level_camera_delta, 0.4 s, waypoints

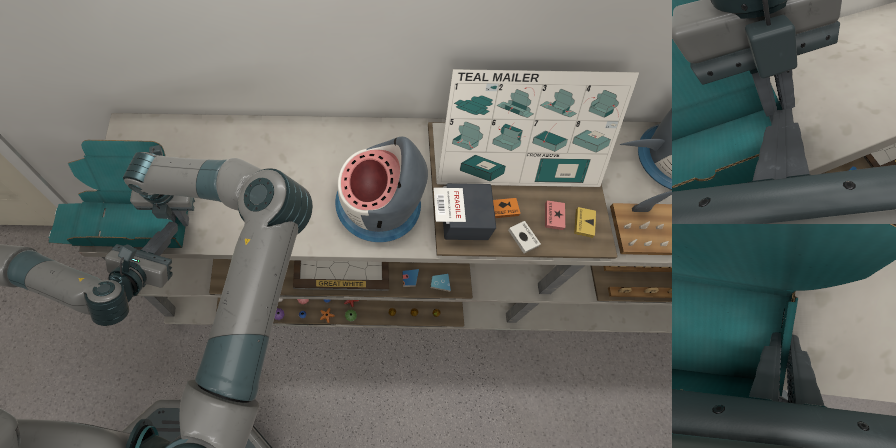R -375 1198 567, 1 100 7, 100 -1 -2, 8. L -381 1150 521, 24 49 84, 96 0 -28, 0. Base. Camera 1230, 0 91 42, 100 0 0

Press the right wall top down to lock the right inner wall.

R499497499499500501515 L500522499499501500501 B500500500
